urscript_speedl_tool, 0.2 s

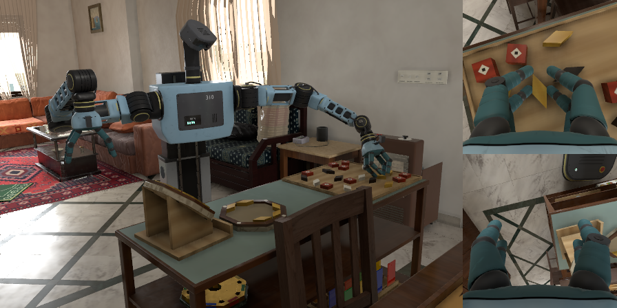R -436 280 1202, 0 100 0, 89 0 46, 112, tips 19 -66 131, 19 66 131, -19 66 131, -19 -66 131. L 586 485 1588, 20 80 -57, -94 0 -33, 19, tips 19 18 131, 19 -17 131, -19 -19 131, -19 19 131. Base. Camera 1342, -1 24 97, 100 4 0

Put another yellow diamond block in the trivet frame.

speedl(in_tool([0.000, 0.000, 0.000, 0.00, 0.00, 0.00]), a=5) # right
rq_move(0) # right
set_thumb([0.000, 0.000, 0.000]) # right
set_index([0.000, 0.000, 0.000]) # right
set_middle([0.000, 0.000, 0.000]) # right
set_ring([0.000, 0.000, 0.000]) # right
speedl(in_tool([0.000, 0.000, 0.000, 0.00, 0.00, 0.00]), a=5) # left
rq_move(237) # left
set_thumb([0.000, -0.007, -0.001]) # left
set_index([0.000, 0.016, -0.007]) # left
set_middle([0.000, 0.011, -0.005]) # left
set_ring([0.000, -0.010, -0.005]) # left
set_base([0.000, 0.000, 0.00])
